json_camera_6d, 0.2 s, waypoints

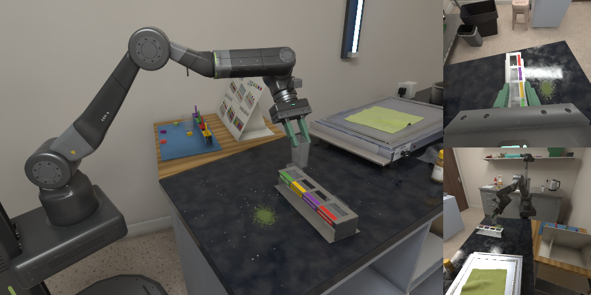R 228 -17 796, 27 94 -20, -94 21 -28, 31. Base. Camera 1366, -8 -89 -45
{"arm": {"position": [0.228, -0.017, 0.796], "rotation": [0.226, -0.260, -0.939, -0.935, 0.212, -0.284], "gripper": 0.031}, "base": [0.000, 0.000, 0.000]}

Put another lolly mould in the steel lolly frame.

{"arm": {"position": [0.250, 0.020, 0.792], "rotation": [0.220, -0.264, -0.939, -0.935, 0.218, -0.280], "gripper": 0.021}, "base": [0.000, 0.000, 0.000]}
